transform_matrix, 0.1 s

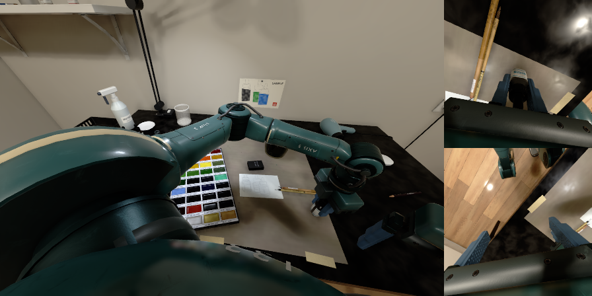R 333 -115 176, 0 0 -100, 0 100 0, 110. L 461 9 36, 0 0 -100, -67 -75 0, 29. Base. Head 46 41. Camera 88 60 476, 52 54 -66, 72 -70 0
right matrix: -1.000 0.000 0.000 0.333 0.000 1.000 0.000 -0.115 0.000 0.000 -1.000 0.176; gripper: 0.110
left matrix: 0.746 -0.666 0.000 0.461 -0.666 -0.746 -0.001 0.009 0.001 0.001 -1.000 0.036; gripper: 0.029
base: 0.000 0.000 0.000
head: 0.800 0.722

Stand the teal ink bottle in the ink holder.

right matrix: -1.000 0.000 0.000 0.333 0.000 1.000 0.000 -0.116 0.000 0.000 -1.000 0.175
left matrix: 0.746 -0.666 0.000 0.461 -0.666 -0.746 -0.001 0.009 0.001 0.000 -1.000 0.036; gripper: 0.000
